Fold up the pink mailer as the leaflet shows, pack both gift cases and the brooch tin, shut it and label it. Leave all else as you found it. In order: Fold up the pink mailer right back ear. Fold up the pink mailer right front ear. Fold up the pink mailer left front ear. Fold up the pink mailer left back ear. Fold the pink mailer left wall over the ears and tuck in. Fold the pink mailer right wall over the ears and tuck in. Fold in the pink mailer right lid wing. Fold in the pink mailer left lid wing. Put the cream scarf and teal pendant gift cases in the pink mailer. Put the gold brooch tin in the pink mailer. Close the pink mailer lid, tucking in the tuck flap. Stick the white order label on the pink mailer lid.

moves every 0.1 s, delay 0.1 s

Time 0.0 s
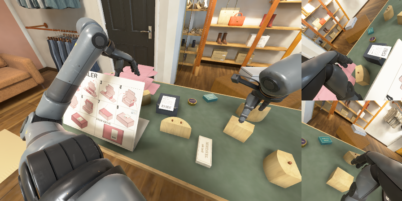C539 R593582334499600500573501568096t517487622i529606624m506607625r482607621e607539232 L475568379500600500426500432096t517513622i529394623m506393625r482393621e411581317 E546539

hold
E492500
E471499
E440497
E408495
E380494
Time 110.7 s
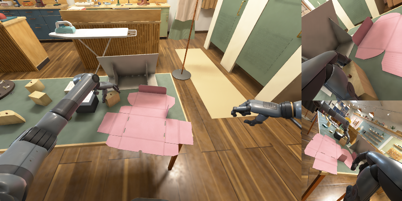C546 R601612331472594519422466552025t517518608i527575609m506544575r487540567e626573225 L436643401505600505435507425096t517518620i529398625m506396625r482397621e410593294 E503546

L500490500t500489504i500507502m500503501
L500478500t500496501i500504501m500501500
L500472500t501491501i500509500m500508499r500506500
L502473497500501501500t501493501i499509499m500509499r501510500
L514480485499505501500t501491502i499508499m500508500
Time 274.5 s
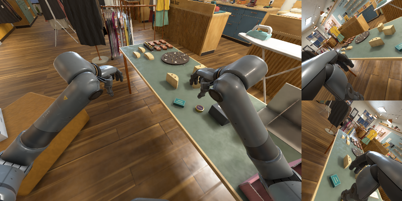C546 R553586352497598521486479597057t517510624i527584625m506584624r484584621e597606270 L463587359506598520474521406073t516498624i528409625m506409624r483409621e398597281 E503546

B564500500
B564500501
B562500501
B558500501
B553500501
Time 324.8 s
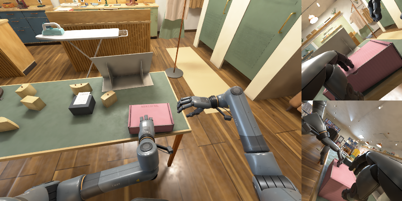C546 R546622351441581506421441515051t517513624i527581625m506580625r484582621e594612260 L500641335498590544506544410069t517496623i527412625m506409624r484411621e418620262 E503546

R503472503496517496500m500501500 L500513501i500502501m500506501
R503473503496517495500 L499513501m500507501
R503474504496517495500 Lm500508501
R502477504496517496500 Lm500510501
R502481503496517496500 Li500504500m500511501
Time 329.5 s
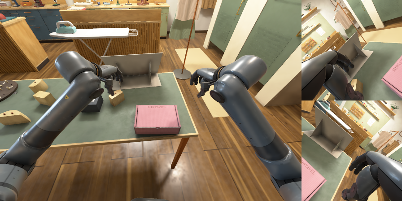C546 R553586353497598521486479597052t517513624i527581625m506581624r484582621e602602266 L463587359505598520473521406068t517495623i527411625m506412624r484411621e399598278 E503546

B508500544
L499500500 B509500549
B510500554
R499500500 B510501558
L499500500 B511501562
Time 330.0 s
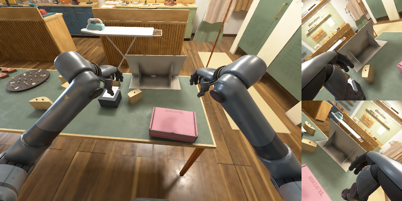C546 R553587353497598521486479597052t517513624i527581625m506581624r484582621e602602266 L463588359505598520473521406068t517495623i527411625m506412624r484411621e398598278 E503546

R499500500 B512501567
B513501570
B513501573
B513501575
B514501578
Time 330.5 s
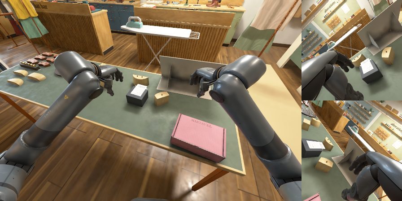C546 R553587353497598521486479597052t517513624i527581625m506581624r484582621e602602266 L463588359505598520473521406068t517495623i527411625m506412624r484411621e398598278 E503546

L499500499 B515501581
R499500500 B515501582
L500500500500499500500 B515501584
B515502585
B515502586
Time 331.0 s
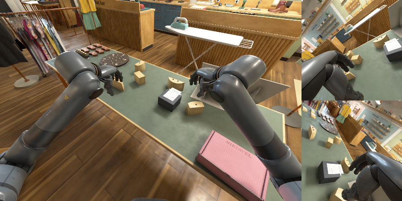C546 R552587353497598521486479597052t517513624i527581625m506581624r484582621e602602266 L463588359505598520474521406068t517495623i527411625m506412624r484411621e398598278 E503546

L499500499 B515502586
B515502583
B515502583
B515502583
B515502582
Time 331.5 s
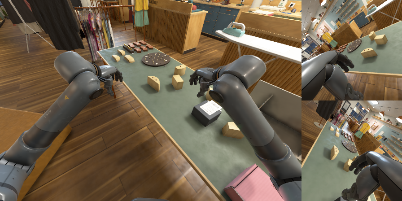C546 R552587353496598521486479597052t517513624i527581625m506581624r484582621e602602266 L463588359505598520474521406068t517495623i527411625m506412624r484411621e398598278 E503546

B514502579
B514502577
B513502574
B513502572
B512502568
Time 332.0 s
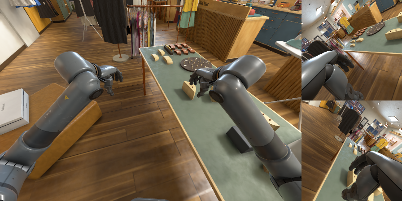C546 R553587353497598521486479597052t517513624i527581625m506581624r484582621e603602262 L463588359505598520474521406068t517495623i527411625m506412624r484411621e400598280 E503546

B512502565
B511502562
L501499500 B510501557
B509501552
R501499499 B508501549
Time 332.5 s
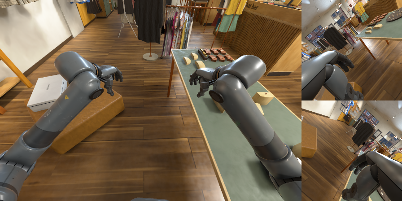C546 R553587353497598521486479597052t517513624i527581625m506581624r484582621e602602266 L463587359505598520474521406068t517495623i527411625m506412624r484411621e399598278 E503546

B507501545
R501500499 B507501540
B506501535
B505501529
L501500500500501500500 B504501524
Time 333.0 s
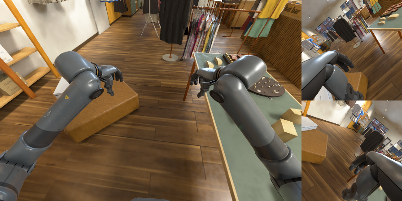C546 R553587353497598521486479597052t517513624i527581625m506581624r484582621e602602265 L463588359505598520474521406068t517495623i527411625m506412624r484411621e399598278 E503546

B503501518
R501499499 L501500500 B502501512
B501501507
B502501503
R501500500 L501499499 B508501501
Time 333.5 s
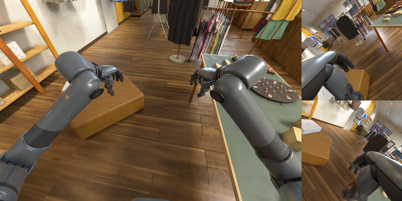C546 R553587353497598521486479597052t517513624i527581625m506581624r484582621e602602265 L463588359506598520473521406068t517495623i527411625m506412624r484411621e399598278 E503546

B518501500
B529501497
B539500491
B547500488
B553499489
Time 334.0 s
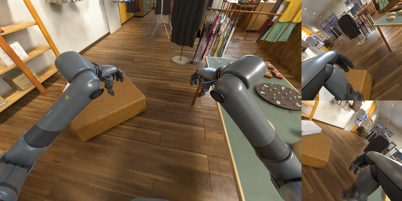C546 R553587353497598521486479597052t517513624i527581625m506581624r484582621e602602266 L463587359506598520473521406068t517495623i527411625m506412624r484411621e399598278 E503546

B558499490
B563499492
B565499493
B567498494
B568498494
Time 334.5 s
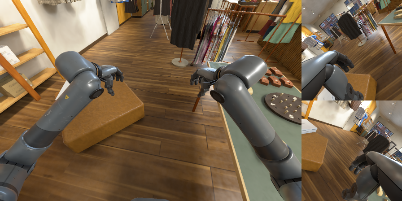C546 R553587353497598521486479597052t517513624i527581625m506581624r484582621e602602265 L463588359506598520473521406068t517495623i527411625m506412624r484411621e399598278 E503546

B566498496
B563498498
B558498499
B552498501
B545498502
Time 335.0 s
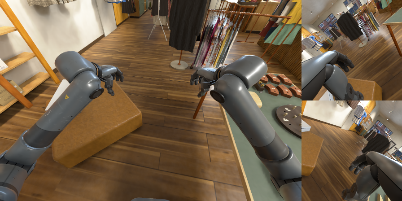C546 R553587353497598520486479597052t517513624i527581625m506581624r484582621e602602265 L463588359505598520473520406068t517495623i527411625m506412624r484411621e399598277 E503546

B536498503
B527499503
B518499504
B508499503
B502499498
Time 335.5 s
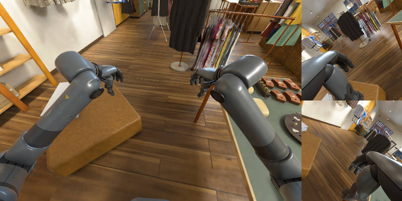C546 R553587353497598520486479597052t517513624i527581625m506581624r484582621e602602265 L463588359505598520473520406068t517495623i527411625m506412624r484411621e399598277 E503546

B502499488
B504498476
R502501501 L502501502 B506498464
B507498456
B509498449
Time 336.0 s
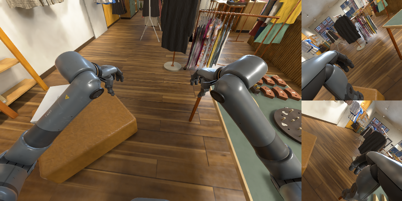C546 R553587353497598521486479597052t517513624i527581625m506581624r484582621e602602265 L463588359506598520473521406068t517495623i527411625m506412624r484411621e399598278 E503546

R501500499 L501499499 B510498443
B511498438
R501500500 B512498433
B513498427
B513498425
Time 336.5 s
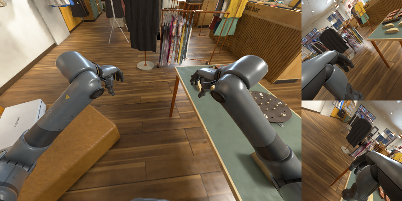C546 R554587353497598521486479597052t517513624i527581625m506581624r484582621e601602267 L464588359506598520473521406068t517495623i527411625m506412624r484411621e397598275 E503546

B514498424
B514498423
B513498423
B512498425
B512498429
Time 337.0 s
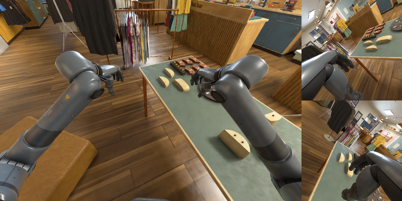C546 R554587353497598521486479597052t517513624i527581625m506581624r484582621e602602265 L464588359505598520473521406068t517495623i527411625m506412624r484411621e399598278 E503546

B511498434
B510498439
B509498446
B507498455
B506498464
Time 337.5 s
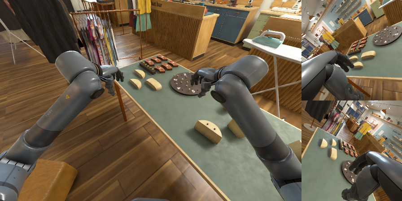C546 R553587353496598521486479597052t517513624i527581625m506581624r484582621e602602265 L464588359505598520473520406068t517495623i527411625m506412624r484411621e399598278 E503546

B504498472
R498500500 L498500499 B502498482
B500498491
R498499500500500499500
hold
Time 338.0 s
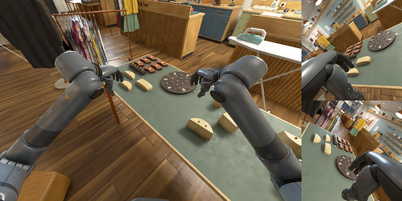C546 R553587353497598521486479597052t517513624i527581625m506581624r484582621e602602266 L463588359505598520473521406068t517495623i527411625m506412624r484411621e399598278 E503546

hold
hold
L500500500
R500500499
hold
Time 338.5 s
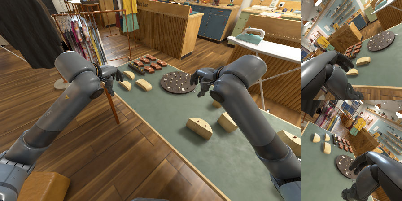C546 R553587353497598521486479597052t517513624i527581625m506581624r484582621e602602266 L463588359505598520473521406068t517495623i527411625m506412624r484411621e399598278 E503546

hold
hold
B500500500 E495500
E476499
E446498
E413497
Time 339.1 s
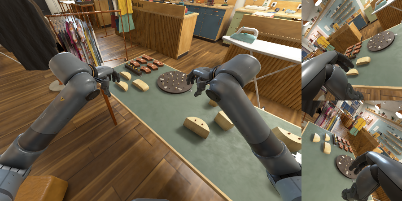C546 R542587357495598520477479595052t517513624i527581625m506581624r484582621e599602275 L452588355504598520482521404068t517495623i527411625m506412624r484411621e395598269 E498546

E385496
E364495
E354494
E356494
E369495
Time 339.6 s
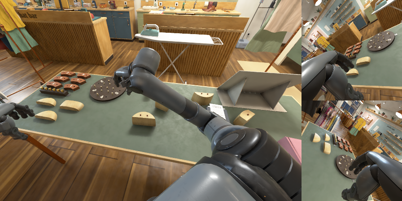C544 R451587354483598512421479557052t517513624i527581625m506581624r484582621e547603328 L383588294490598518549521415068t517495623i527411625m506412624r484411621e396599191 E457544

E393496
E424497
hold
hold
hold
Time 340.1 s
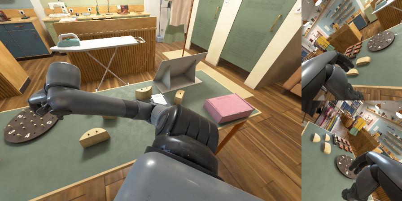C543 R406588325480598505405479522052t517513624i527581625m506581624r484582621e506603339 L368588243483598512578521441068t517495623i527411625m506412624r484411621e420599154 E434543

hold
hold
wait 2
R507501522497505497500t500505500i500495500m500496500r500496500
R513503544494509494500m500495500r500495500
R516504553493511493500t500501500i500499500m500499500
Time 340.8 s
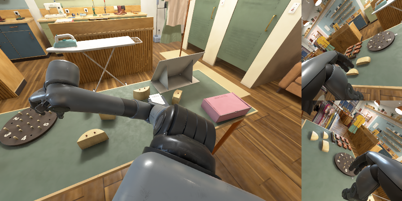C543 R409588334484599502405484528045t517516624i526577625m506578624r485578621e508602340 L368588243483598512578521441068t517495623i527411625m506412624r484411621e421599154 E434543

R516504554494511493500t500506499i500497500m500498500r500498500
R516503552494511493500t500501500i500499500
R516503551494511493500t500504500i500497500
R519505550494511492500t500499500i500499500
R522506548494511492500i500501500
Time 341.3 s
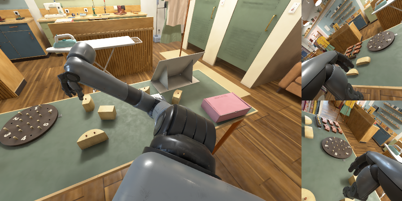C543 R419591362497600491412502548039t517520624i526575625m506576624r485577621e511599344 L368588243483598512578521441068t517495623i527411625m506412624r484411621e421599153 E434543

R527508545494511493500t500498500i500501500
R533510543494511493500
R535511540494510493500
R535511539494510493500
R536511539494511493500e518489507
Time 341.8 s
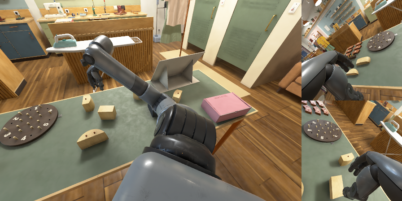C543 R437596385507597477425520563042t517518623i526576625m506576624r485577621e518595346 L368588243483598512578521441068t517495623i527411625m506412624r484411621e421599153 E434543

R536512537494510493500e522485508
R539513534495510494500e520488505
R542514531495510494500e523488504
R544515528494510493500e525486504
R545515528494510493500e520488503
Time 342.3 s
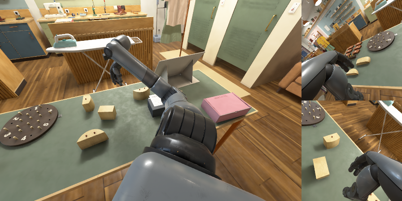C543 R460604402513592464442536573042t517518624i526576625m506576624r485577621e530588349 L368588243483598512578521441068t517495623i527411625m506412624r484411621e421599153 E434543

R544515527495510493500
R544515525495510493500
R547515521495510493500
R549516516494509494500
R550516512494509494500e519491498
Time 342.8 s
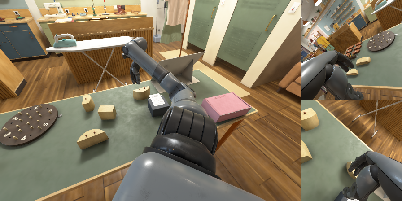C543 R486612414515586451461551577042t517518624i526576625m506576624r485577621e537585349 L368588243483598512578521441068t517495623i527411625m506412624r484411621e421599153 E434543

R550516510495509493500e522487498
R551516509495510493500e518491497
R547514507495509494500
R529509504497505496500
R509503502
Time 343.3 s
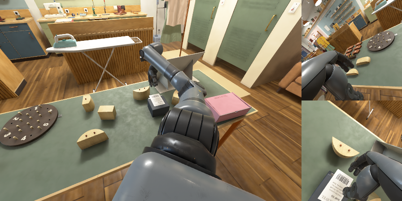C543 R509620417515579441479561576042t517518624i526576625m506576624r485577621e545581347 L368588243483598512578521441068t517495623i527411625m506412624r484411621e421599153 E434543

R500500500500500499500
hold
R500502500
R500513500497500499500
R500526499494501498500
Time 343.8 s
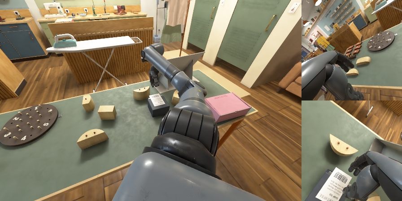C543 R510622417516578439480563575042t517518624i526576625m506576624r485577621e544581348 L368588243483598512578521441068t517495623i527411625m506412624r484411621e421599154 E434543

R500531499493501498500
R500530499494501499500
R500527500495500499500
R500522499496500499500
R501513497
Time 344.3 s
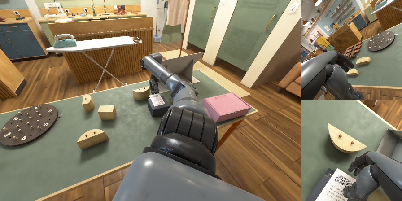C543 R510637416517569430483572567042t517518624i526576625m506576624r485577621e536583349 L368588243483598512578521441068t517495623i527411625m506412624r484411621e421599153 E434543

R501505495
R502500494
R503499494
hold
hold
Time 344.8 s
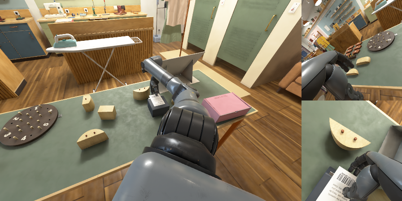C543 R511638414517570430483572567042t517518624i526576625m506576624r485577621e539585348 L368588243483598512578521441068t517495623i527411625m506412624r484411621e421599153 E434543

hold
hold
Rt500503500i500497500m500497500r500498500
Rt500505500i500495500m500495500r500495500
Rm500495500
Rt500504500i500495500m500495500r500495500
